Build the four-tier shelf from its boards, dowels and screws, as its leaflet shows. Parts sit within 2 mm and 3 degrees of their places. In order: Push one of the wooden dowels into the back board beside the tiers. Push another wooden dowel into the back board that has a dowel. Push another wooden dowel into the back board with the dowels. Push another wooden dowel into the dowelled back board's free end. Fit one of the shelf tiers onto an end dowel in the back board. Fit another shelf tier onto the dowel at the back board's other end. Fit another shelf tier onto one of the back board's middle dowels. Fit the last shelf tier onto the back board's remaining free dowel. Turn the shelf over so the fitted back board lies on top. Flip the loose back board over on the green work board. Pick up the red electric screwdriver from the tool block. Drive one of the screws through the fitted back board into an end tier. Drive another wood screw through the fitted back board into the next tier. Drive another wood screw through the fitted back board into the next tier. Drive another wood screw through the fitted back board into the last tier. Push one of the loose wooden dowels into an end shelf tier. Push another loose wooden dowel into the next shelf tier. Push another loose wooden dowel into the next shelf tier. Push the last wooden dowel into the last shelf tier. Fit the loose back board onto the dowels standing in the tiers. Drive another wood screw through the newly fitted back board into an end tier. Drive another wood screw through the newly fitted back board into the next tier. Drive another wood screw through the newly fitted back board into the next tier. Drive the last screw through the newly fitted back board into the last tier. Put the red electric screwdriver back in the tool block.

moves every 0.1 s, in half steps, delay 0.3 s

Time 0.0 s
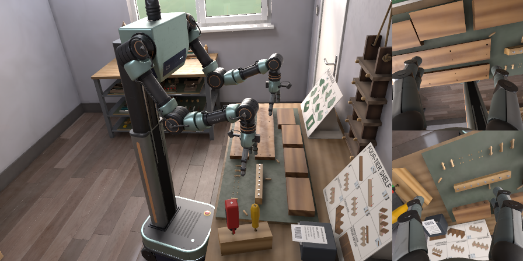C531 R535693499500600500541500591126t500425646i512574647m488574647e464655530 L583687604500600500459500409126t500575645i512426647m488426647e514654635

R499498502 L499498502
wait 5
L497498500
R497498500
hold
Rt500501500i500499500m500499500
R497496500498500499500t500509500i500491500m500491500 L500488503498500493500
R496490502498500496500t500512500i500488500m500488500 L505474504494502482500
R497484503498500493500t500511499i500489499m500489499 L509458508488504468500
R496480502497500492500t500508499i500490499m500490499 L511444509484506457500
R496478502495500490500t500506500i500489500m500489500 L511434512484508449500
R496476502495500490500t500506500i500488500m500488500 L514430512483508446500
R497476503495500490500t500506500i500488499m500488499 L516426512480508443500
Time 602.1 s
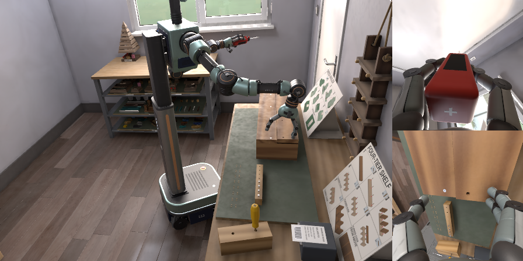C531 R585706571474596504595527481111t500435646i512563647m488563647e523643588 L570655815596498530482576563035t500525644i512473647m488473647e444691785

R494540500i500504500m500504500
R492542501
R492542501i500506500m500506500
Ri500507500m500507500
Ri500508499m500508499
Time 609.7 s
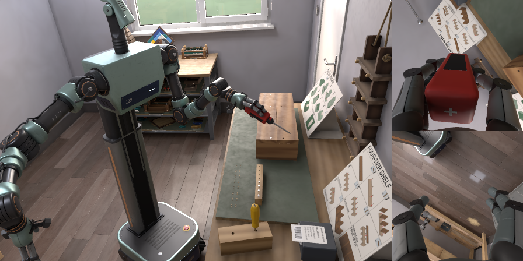C531 R354693409490596526533528410112t500435646i512565647m488564647e334635470 L555666539570548447494578562035t500525644i512473647m488473647e469689606

L490532454524480558500
L491532452527478558500
L490530454526480552500
L493528457526480546500
L490532462523482541500
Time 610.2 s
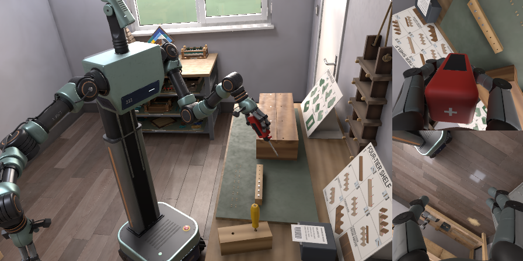C531 R354693409490596526533528410112t500435646i512565647m488564647e334635470 L552677528539588471447547571035t500525644i512473647m488473647e483673583

L491542468520484535500
L492548482512488523500
L495546496504494511500
L497534503
hold
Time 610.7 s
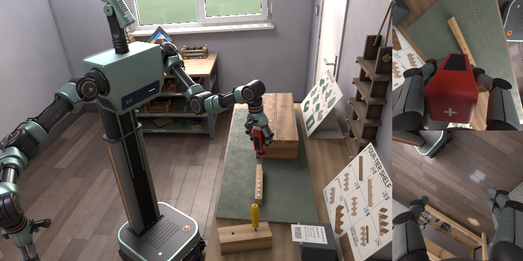C531 R354693409490596526533528410112t500435646i512565647m488564647e334635470 L550688517505600496425507566035t500525644i512473647m488473647e494656573

hold
hold
hold
hold
hold
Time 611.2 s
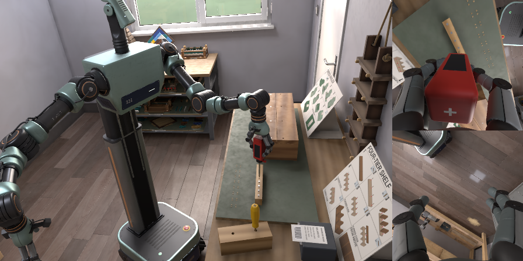C531 R354693409490596526533528410112t500435646i512565647m488564647e334635470 L549694517503600496424505565035t500525644i512473647m488473647e494657574

L500496506
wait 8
L497502497
L494506492497500500500
L494508495
L497508500
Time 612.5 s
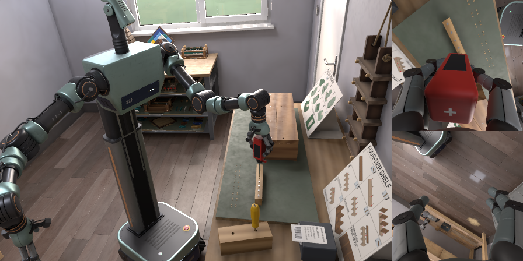C531 R354693409490596526533528410112t500435646i512565647m488564647e334635470 L549694517503600496424505565035t500525644i512473647m488473647e494657574

L500508503
L500506503
L499504504
L499504504
L499504504
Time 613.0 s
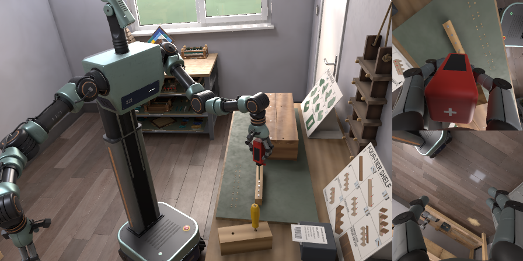C531 R354693409490596526533528410112t500435646i512565647m488564647e334635470 L549697515503600495424505565035t500525644i512473647m488473647e493658574

L499506504
hold
hold
hold
hold
